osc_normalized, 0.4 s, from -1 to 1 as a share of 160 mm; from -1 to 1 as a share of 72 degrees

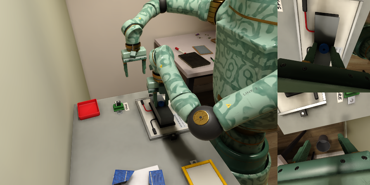R 464 -276 111, 0 0 -100, 100 8 0, 77. L 390 -62 69, 0 -1 -100, -100 6 0, 37. Base. Camera 562 556 576, -11 -81 -57, -98 17 -6

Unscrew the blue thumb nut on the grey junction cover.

[0.000, 0.000, 0.000, 0.000, 0.000, 0.000, -0.40, 0.000, -0.001, -0.001, -0.001, 0.003, 0.219, 0.70, 0.000, 0.000, 0.000]
